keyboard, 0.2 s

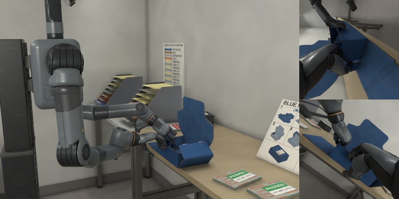R 22 500 1426, 47 83 29, 71 -55 43, 40, tips 17 18 124, 26 75 125, 6 73 124, -15 76 121. L 115 502 1555, 69 69 24, -35 2 94, 0, tips 13 -37 123, 24 -49 124, 6 -45 63, -14 -43 56. Base. Camera 1344, 0 18 98, 100 2 0

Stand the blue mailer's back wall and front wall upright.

R> d1 z2 L> a1 i2 l6
